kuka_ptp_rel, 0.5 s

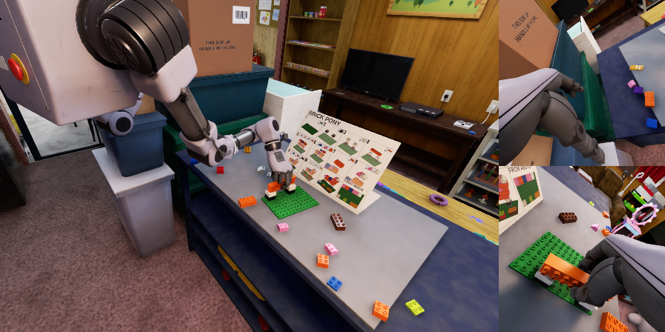R joints 27 -9 55 -39 -102 120, 497 -295 79, 1 0 -100, -45 -89 0, 20, tips 15 28 125, 22 62 126, 5 64 126, -11 40 66, -27 37 59. L joints 20 2 131 2 -114 1, 470 275 352, 0 0 -100, -100 0 0, 96, tips 15 12 123, 26 -105 124, 5 -106 125, -16 -106 122, -40 -102 103. Torso joints 700. Base. Camera -233 -596 642, 72 45 -53, 56 -83 5

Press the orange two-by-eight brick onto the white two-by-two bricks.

R: GRIP(0.0)
R: SET_thumb({thumb_x 3.8, thumb_y 33.5, thumb_z -17.0})
R: SET_index({index_x -0.5, index_y -16.3, index_z -8.2})
R: SET_middle({middle_x 0.0, middle_y -14.5, middle_z -8.2})
R: SET_ring({ring_x 0.1, ring_y 0.4, ring_z -2.4})
R: SET_little({little_x 0.0, little_y 0.0, little_z -3.1})
